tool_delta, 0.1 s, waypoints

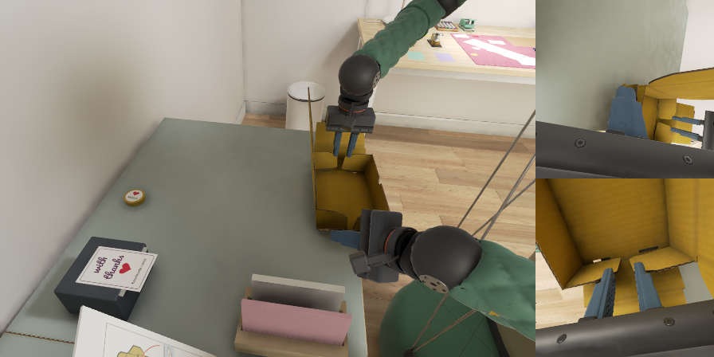R 206 508 700, 0 100 0, -100 0 6, 24. L 143 485 397, -49 58 65, 7 -72 69, 0. Base. Camera 1328, 1 65 76, 100 -2 0

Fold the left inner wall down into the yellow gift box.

R504500511500500499495 L499501500500500500501 B500500500
